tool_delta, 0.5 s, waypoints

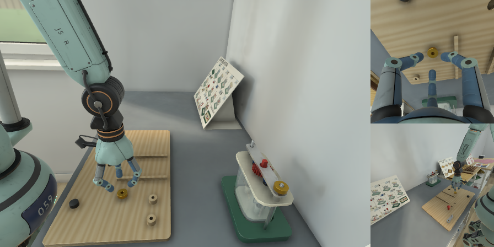R -163 416 396, 1 100 0, 63 -1 77, 42, tips 0 -29 147, 25 14 146, -25 15 147. Base. Camera 492, 2 49 87, 100 -4 0

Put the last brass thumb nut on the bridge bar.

R501500548500500500501t500500500i499500500m500500500 B500500500
